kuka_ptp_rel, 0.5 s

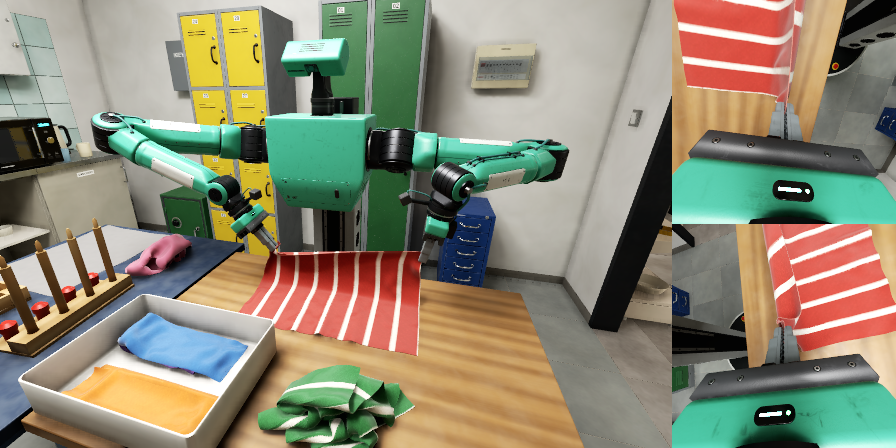R joints 105 49 -125 142 -99 29 2, 329 -70 108, -7 62 -78, 100 -1 -9, 3. L joints 119 93 -122 138 98 -84 -47, 331 356 133, -8 -21 -97, -100 4 7, 2. Torso joints 595. Base. Camera 1081 338 516, -89 -25 -38, -27 96 0

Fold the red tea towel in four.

R: PTP_REL {A1 0.90, A2 -1.00, A3 1.13, A4 -3.42, A5 8.12, A6 0.77, A7 -6.28}
R: GRIP(5.4)
L: PTP_REL {A1 -0.88, A2 -4.96, A3 0.43, A4 -6.31, A5 5.56, A6 -0.22, A7 -1.85}
L: GRIP(0.3)
